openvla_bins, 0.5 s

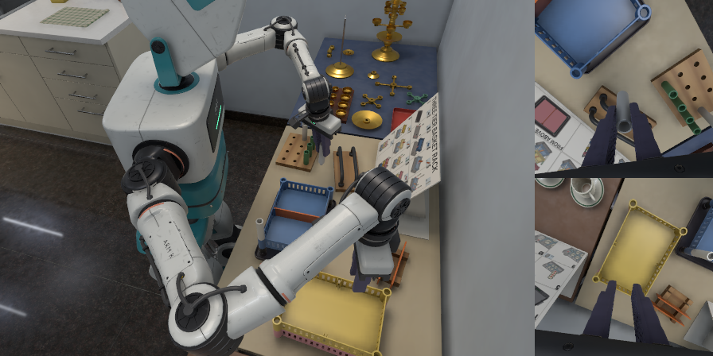R 178 198 692, 5 68 73, 3 -73 68, 24. L 181 -92 1151, 20 56 81, -66 -53 53, 19. Base. Camera 969, -5 -68 -73

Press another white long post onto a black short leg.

128 128 128 128 128 128 47 143 175 82 127 125 125 0 128 128 128
